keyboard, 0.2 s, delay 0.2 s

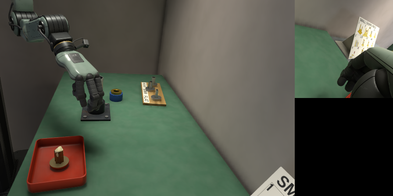R -152 320 630, 11 99 -11, 70 -16 -69, 35, tips 20 29 149, 31 83 150, 8 83 150, -13 48 79. Camera 1245, 4 41 91, 99 -10 0

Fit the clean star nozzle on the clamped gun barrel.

> d19 r4 w43 q4 x1
